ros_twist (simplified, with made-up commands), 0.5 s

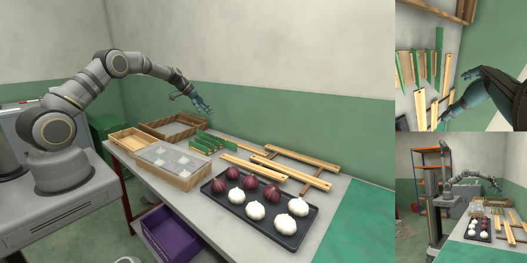R 645 14 949, -8 -78 -63, 91 19 -36, 81, tips 13 -10 103, 18 89 104, 3 90 105. Base. Camera 43 -596 1204, 62 69 -38, 73 -68 -4

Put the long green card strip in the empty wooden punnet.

twist: {linear: {x: 0.084, y: 0.044, z: -0.055}, angular: {x: 0.53, y: -0.50, z: -0.40}}
gripper: {position: 0.081}
thumb: {thumb_x: 0.000, thumb_y: 0.000, thumb_z: 0.000}
index: {index_x: 0.000, index_y: 0.000, index_z: 0.000}
middle: {middle_x: 0.000, middle_y: 0.000, middle_z: 0.000}
cmd_vel: {linear: {x: 0.000, y: 0.000}, angular: {z: 0.000}}
